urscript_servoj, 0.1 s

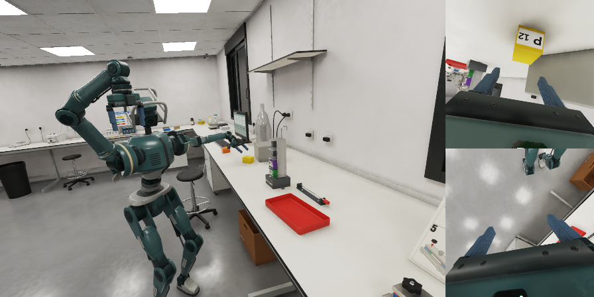R joints -1 146 33 80 -32 115 -158, 320 -302 1392, 0 0 -100, 0 100 0, 110. L joints 123 116 -109 61 121 -70 -71, 277 745 1008, 79 -12 -60, 15 99 1, 80. Torso joints 420. Base. Camera 1070 -791 1463, -53 81 -24, 84 53 -9
servoj([-0.0201, 2.5471, 0.5735, 1.3966, -0.5607, 2.0100, -2.7498]) # right
rq_move(0) # right
servoj([2.1423, 2.0326, -1.8939, 1.0562, 2.1170, -1.2211, -1.2338]) # left
rq_move(69) # left
set_torso([0.420])
set_base([0.000, 0.000, 0.0000])

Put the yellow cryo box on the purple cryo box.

servoj([2.1556, 2.0064, -1.9003, 0.9793, 2.1340, -1.2664, -1.2875]) # left
set_base([0.000, 0.000, 0.0001])
